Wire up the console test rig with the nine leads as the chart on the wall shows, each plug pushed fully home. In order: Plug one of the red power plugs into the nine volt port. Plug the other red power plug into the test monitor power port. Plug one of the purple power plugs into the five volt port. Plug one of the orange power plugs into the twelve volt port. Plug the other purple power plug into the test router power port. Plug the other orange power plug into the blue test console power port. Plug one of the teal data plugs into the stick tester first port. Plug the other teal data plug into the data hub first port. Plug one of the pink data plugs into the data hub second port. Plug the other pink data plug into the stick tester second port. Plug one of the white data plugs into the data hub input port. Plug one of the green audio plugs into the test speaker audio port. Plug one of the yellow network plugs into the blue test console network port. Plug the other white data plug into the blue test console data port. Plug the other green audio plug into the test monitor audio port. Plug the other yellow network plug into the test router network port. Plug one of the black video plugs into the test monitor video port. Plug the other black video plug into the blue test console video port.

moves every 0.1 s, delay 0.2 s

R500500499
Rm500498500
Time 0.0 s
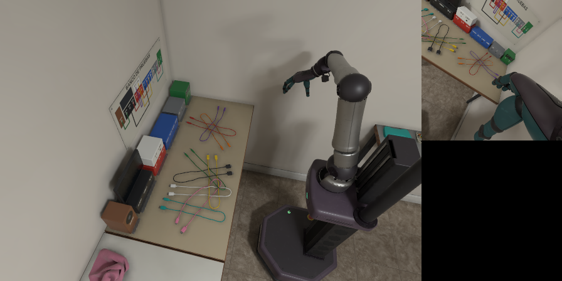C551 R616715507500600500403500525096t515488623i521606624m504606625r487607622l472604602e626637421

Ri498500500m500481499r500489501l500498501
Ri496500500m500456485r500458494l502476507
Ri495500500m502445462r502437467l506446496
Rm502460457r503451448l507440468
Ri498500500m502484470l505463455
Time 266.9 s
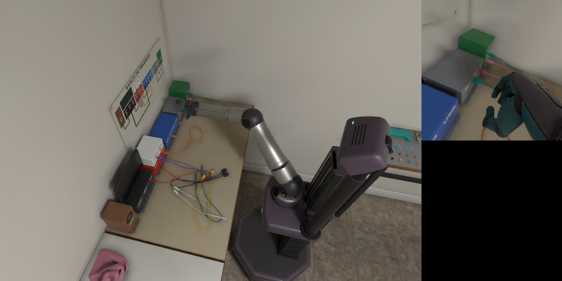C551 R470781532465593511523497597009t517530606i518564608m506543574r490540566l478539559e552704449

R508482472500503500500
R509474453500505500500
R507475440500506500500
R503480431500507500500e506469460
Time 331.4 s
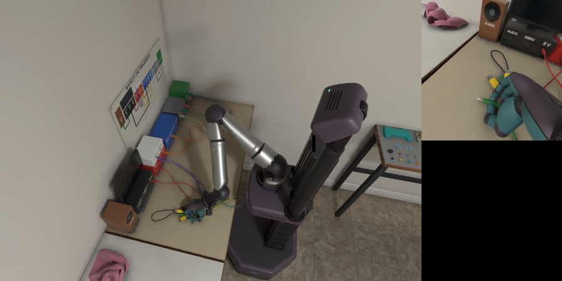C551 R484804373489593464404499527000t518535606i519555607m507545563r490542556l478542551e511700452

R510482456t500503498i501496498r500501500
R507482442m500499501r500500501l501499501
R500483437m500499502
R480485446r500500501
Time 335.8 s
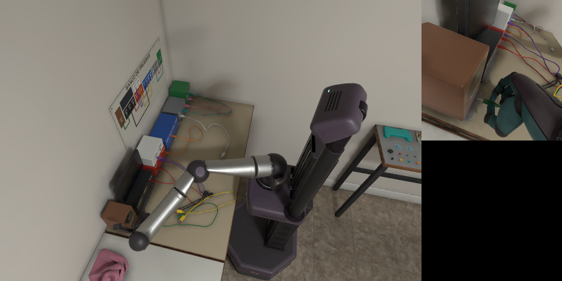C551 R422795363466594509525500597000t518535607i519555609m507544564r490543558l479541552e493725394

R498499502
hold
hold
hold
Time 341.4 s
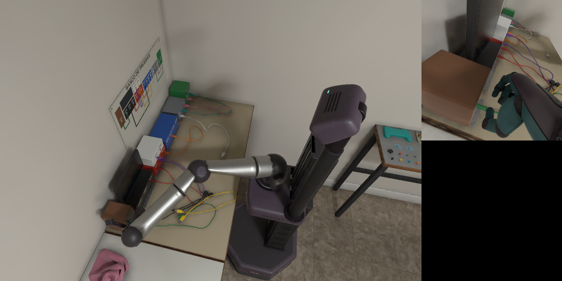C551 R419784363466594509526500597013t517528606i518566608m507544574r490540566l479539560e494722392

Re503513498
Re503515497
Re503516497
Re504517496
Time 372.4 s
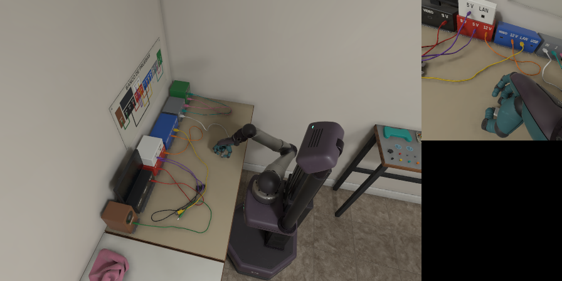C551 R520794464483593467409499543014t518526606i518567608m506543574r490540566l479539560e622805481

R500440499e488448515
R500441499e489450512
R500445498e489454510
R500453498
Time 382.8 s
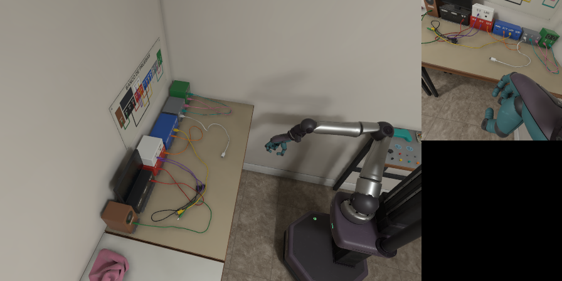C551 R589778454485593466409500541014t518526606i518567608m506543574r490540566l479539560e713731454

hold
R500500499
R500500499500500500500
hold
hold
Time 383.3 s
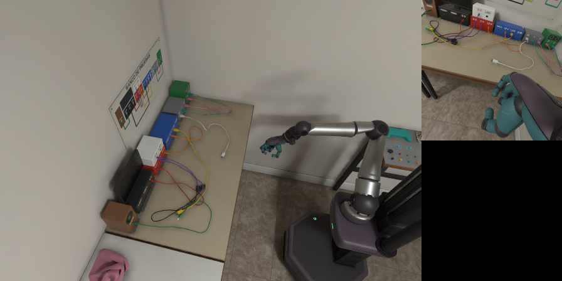C551 R584780453485593466409500541014t518526606i518567608m506543574r490540566l479539560e707730456

Re499492495
Re497477484
Re493464474
Re490458467
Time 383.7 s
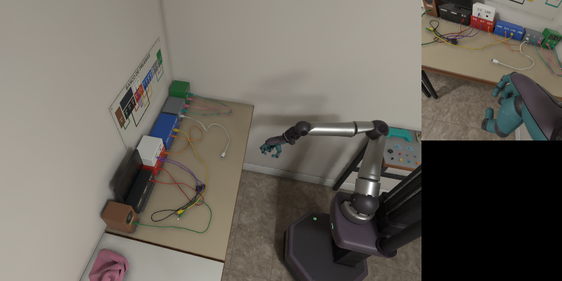C551 R584780453485593466409500541014t518526606i518567608m506543574r490540566l479539560e707729455

Re487459465
Re485462465
Re483466466
Re482469467
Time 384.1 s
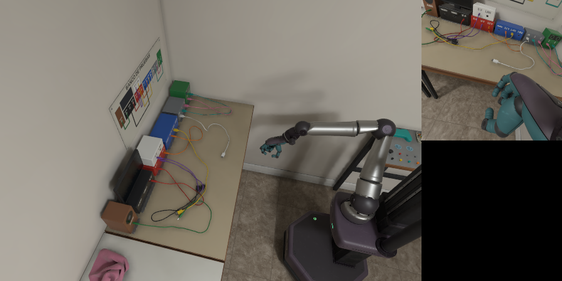C551 R584780453485593466409500541014t518526606i518567608m506543574r490540566l479539560e704717446

Re481472468
Re480475468
Re479477469
Re478480469
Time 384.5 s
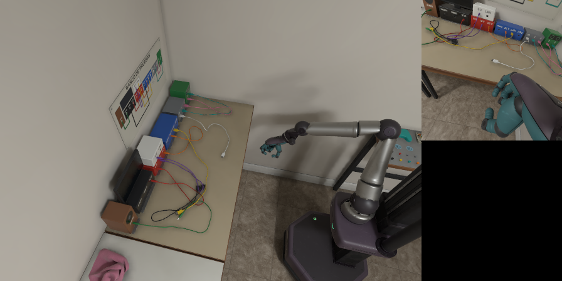C551 R584780453485593466409500541014t518526606i518567608m506543574r490540566l479539560e699707436

Re477482470
Re477484470
Re476486471
Re476488473
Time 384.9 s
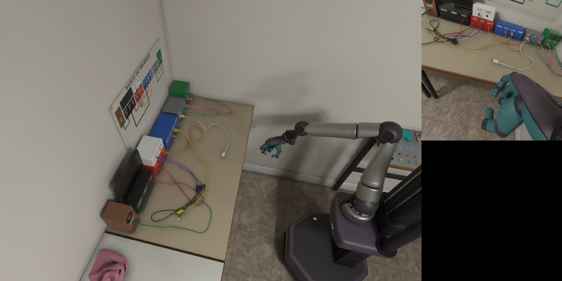C551 R584780453485593466409500541014t518526606i518567608m506543574r490540566l479539560e692700426

Re478490476
hold
hold
R501499500
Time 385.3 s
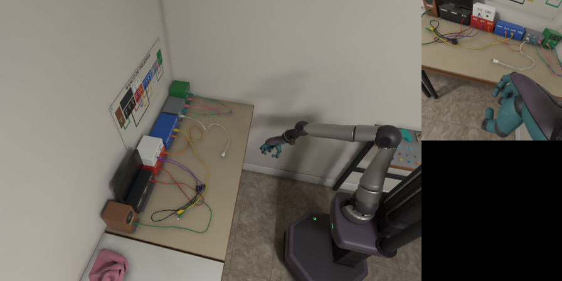C551 R584780453485593466409500541014t518526606i518567608m506543574r490540566l479539560e684696417

hold
hold
B502500500
B509501500
B519502500
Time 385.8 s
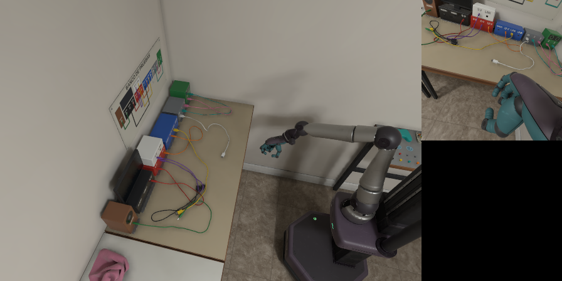C551 R584780453485593466409500541014t518526606i518567608m506543574r490540566l479539560e683695415

B531502500
B541503501
B550504501
B557505501
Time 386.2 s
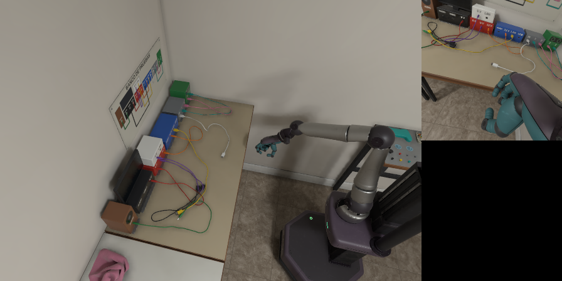C551 R576780454485593466409500541014t518526606i518567608m506543574r490540566l479539560e676695416

B563505500
B567505500
B570505501
B571505501
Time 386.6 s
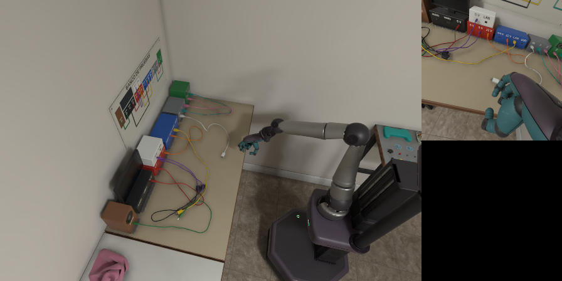C551 R551780458485593466409500541014t518526606i518567608m506543574r490540566l479539560e653695419

B569505501
B566505501
B561505501
B556505500
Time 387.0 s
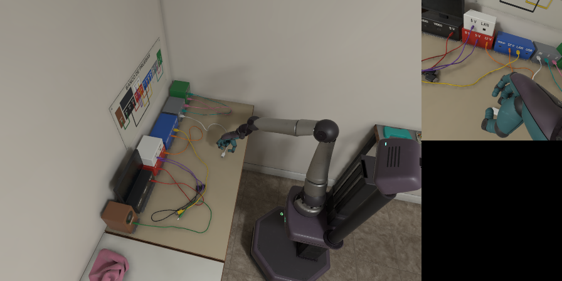C551 R522780462485593466409500541014t518526606i518567608m506543574r490540566l479539560e624695424

B548504500
B539503500
B528502501
B517501500
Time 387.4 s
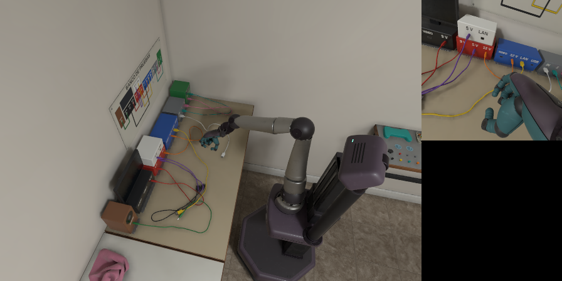C551 R500780465485593466409500541014t518526606i518567608m506543574r490540566l479539560e601695427

hold
hold
hold
hold
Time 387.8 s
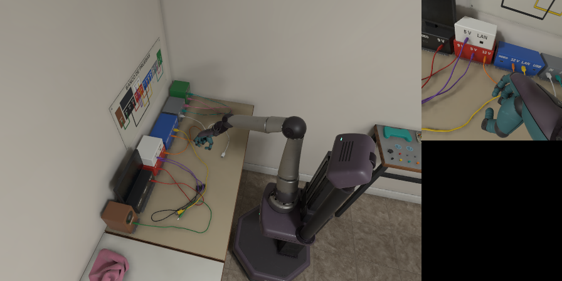C551 R494780466485593466409500541014t518526606i518567608m506543574r490540566l479539560e593695428

hold
hold
hold
R515504504
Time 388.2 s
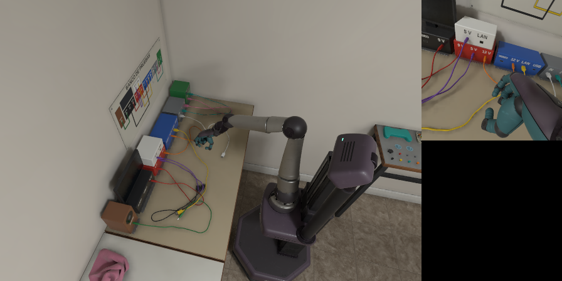C551 R494780466485593466409500541014t518526606i518567608m506543574r490540566l479539560e593695428

R530508509
R548514514
R557518517
R562523519500501500500
R561526519
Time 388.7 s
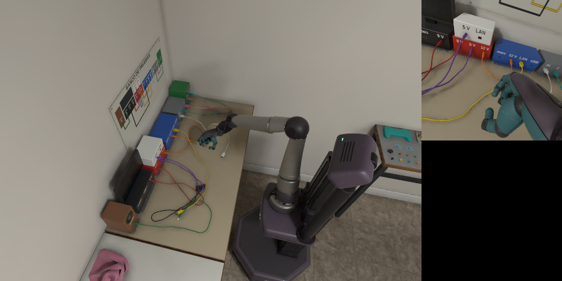C551 R501782468485593466409500541014t518526606i518567608m506543574r490540566l479539560e596695427

R550530515
R537532511
R521525506
hold
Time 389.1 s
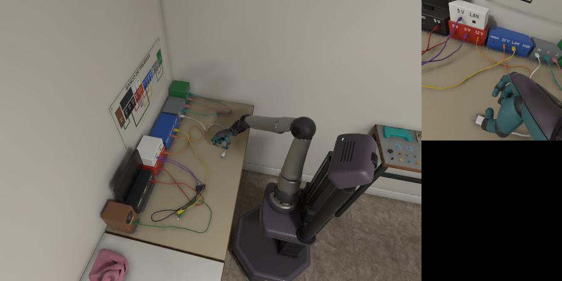C551 R520790474484593466409500542014t518526606i518567608m506543574r490540566l479539560e602695427

R504505500500500500500
R501501499
hold
hold
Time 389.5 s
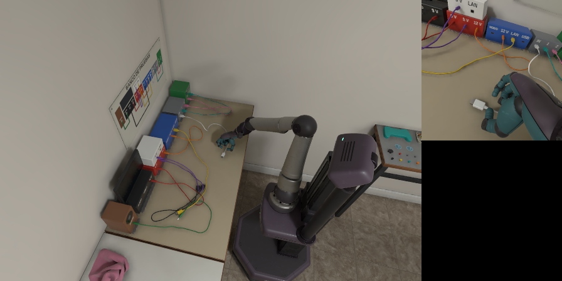C551 R525796476485593466409500541014t518526606i518567608m506543574r490540566l479539560e604696431

hold
hold
R501500500
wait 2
R498508493500500501500
R495515486
R494521484501500501500
R495520488501500501500
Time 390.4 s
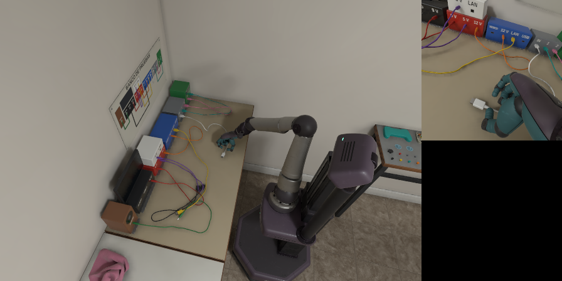C551 R525797476484593466409500541014t518526606i518567608m506543574r490540566l479539560e604696431

R497514493
hold
hold
hold
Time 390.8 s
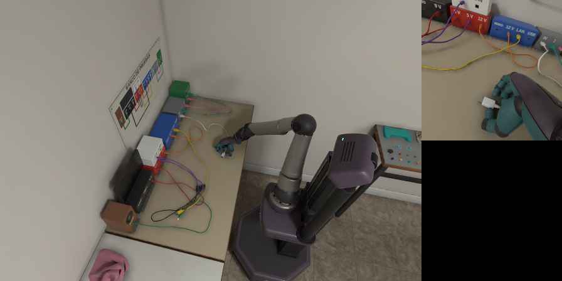C551 R524803471483593466409499541014t518526606i518567608m506543574r490540566l479539560e605698435

hold
Rt500505500i500495500
hold
Ri501495500
Rt500502500i501495500
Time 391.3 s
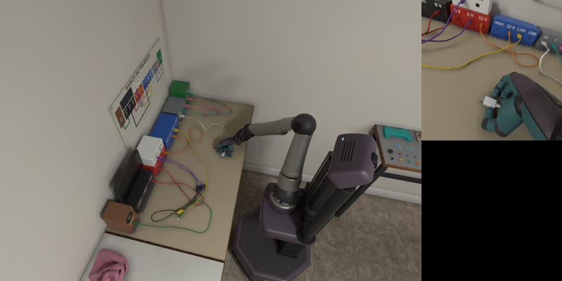C551 R523804471483593466409498541011t518529606i517565608m506543574r490540566l479539560e605698435

Ri501495500
R501500500t500499500i500499500
R501501499t500501499i500498498m500500499r500500499l500500499
Rt501505497i501495496m500500497r500500497l500500497
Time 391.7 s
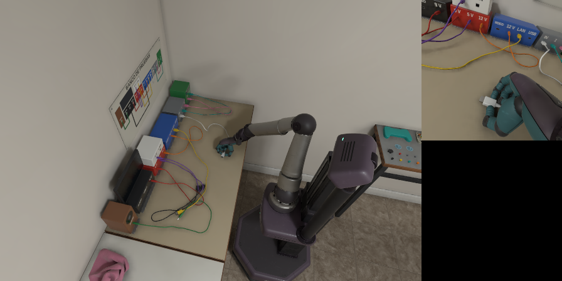C551 R523804471483593466409498541006t518531607i518560609m506543574r490540566l479539560e605698435

R500502499t501507497i501493496
Rt500505497m500500497r500500497l501500497
R500502500t500507497i501492497m500500497r500500497
Rm500500497r500500497l501501498
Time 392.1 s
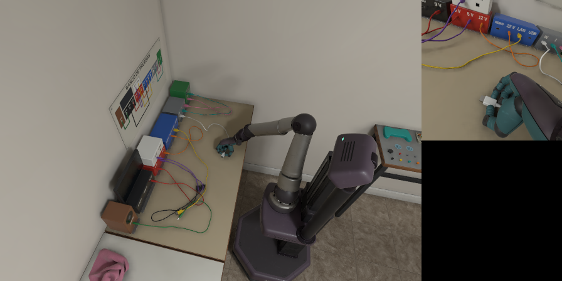C551 R524804471483593466409498541005t518532606i518560607m506543571r490540563l479539557e605698435

Rm500500497r500500497l500500498
Rm500500497r500500497l500500498
hold
Rm500500497r500501498l500501498
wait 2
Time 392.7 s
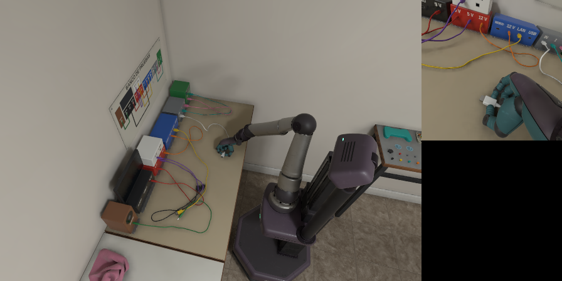C551 R524804471483593466409498541004t518532606i518560608m507543566r491540558l479540553e605698436

R499492500m500501498r499501499l500501499
R498484502500501500500
R492473507500506500500
R486467513500512500500i502491496m500501500r500502499
R479466520499518499500
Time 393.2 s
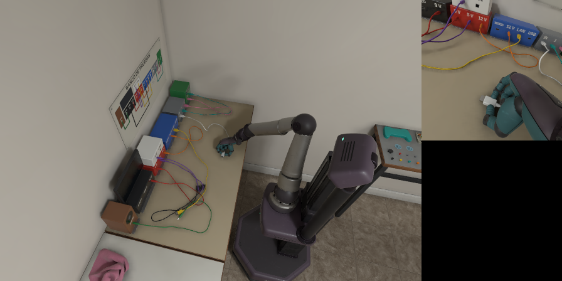C551 R523803472483593466409498542005t518533606i518560608m507544563r490541557l478541551e605698434

R474470525499522499500
R470477529499524499500
R467483531500524499500
R465489532500524499500
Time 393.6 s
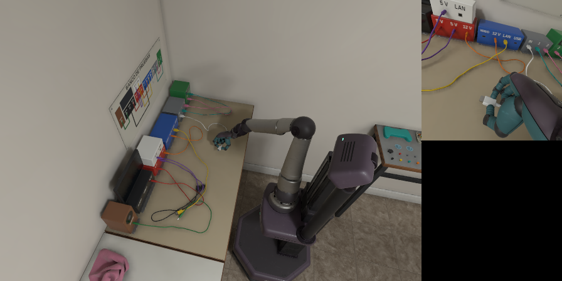C551 R517793477479593469417500556005t518533606i519560608m507545563r490543556l478541551e601695427

R464493533500525499500
R464496533499525500500
R464497533499525500500
R464498533499525500500
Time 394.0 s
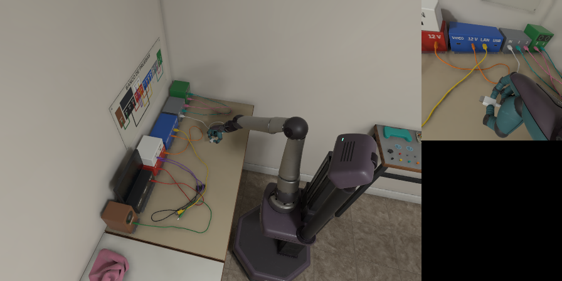C551 R506789487473593475435501576005t518533606i519560609m507545563r490543556l478541551e592695427

R464499533500525499500
R464500533500525499500
R465500533500525499500
R465501533500525500500
